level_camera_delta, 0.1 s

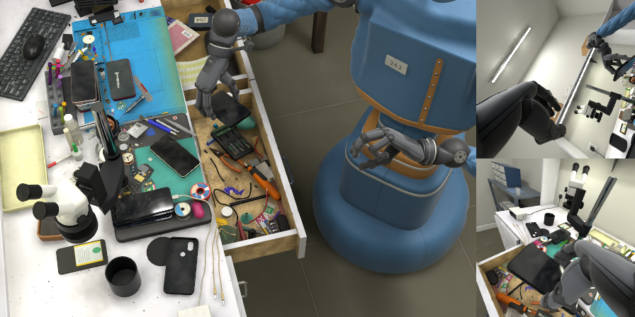R -84 1528 1155, 30 92 -25, -78 8 -62, 67, tips 17 5 124, 27 89 125, 6 88 125, -14 43 56. L 246 1415 909, -87 34 -36, 47 80 -37, 26, tips 17 -26 124, 25 -68 124, 6 -68 125, -13 -40 66. Camera 1709, -2 84 54, 100 3 0

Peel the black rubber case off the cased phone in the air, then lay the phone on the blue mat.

R469505543506508505485t502522499i499488500m500489499r500500500 L509499496500500500499t500500500i500500500m500500500r500500500
